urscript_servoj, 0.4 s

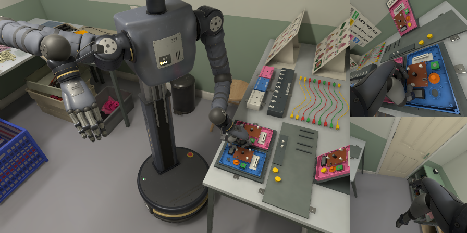R joints 53 124 -32 139 104 -58 31, 330 -371 1265, 0 0 -100, 100 0 0, 96, tips 15 -12 123, 21 106 124, 4 106 125, -13 107 122, -28 104 102. L joints 3 17 -42 108 -23 -104 95, 393 172 838, 1 0 -100, -54 -84 0, 9, tips 18 -30 106, 18 -64 108, 6 -43 74, -10 -42 64, -22 -40 59. Torso joints 825. Base. Camera 900 -399 1740, -65 33 -68, 51 86 -7
servoj([0.9235, 2.1666, -0.5560, 2.4299, 1.8223, -1.0118, 0.5369]) # right
rq_move(0) # right
set_thumb([0.015, -0.012, 0.123]) # right
set_index([0.021, 0.106, 0.124]) # right
set_middle([0.004, 0.106, 0.125]) # right
set_ring([-0.013, 0.107, 0.122]) # right
set_little([-0.028, 0.104, 0.102]) # right
servoj([0.0456, 0.2942, -0.7307, 1.8848, -0.4014, -1.8075, 1.6548]) # left
rq_move(231) # left
set_thumb([0.018, -0.030, 0.106]) # left
set_index([0.018, -0.064, 0.108]) # left
set_middle([0.006, -0.043, 0.074]) # left
set_ring([-0.010, -0.042, 0.064]) # left
set_little([-0.022, -0.040, 0.059]) # left
set_torso([0.825])
set_base([0.000, 0.000, 0.0000])

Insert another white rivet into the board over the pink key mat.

servoj([0.9233, 2.1665, -0.5551, 2.4296, 1.8228, -1.0124, 0.5368]) # right
servoj([0.0679, 0.4875, -0.6352, 1.9374, -0.2176, -1.6529, 1.5059]) # left
rq_move(232) # left
set_middle([0.006, -0.043, 0.075]) # left
set_ring([-0.010, -0.040, 0.066]) # left
set_little([-0.021, -0.040, 0.059]) # left
set_base([0.000, 0.000, 0.0004])
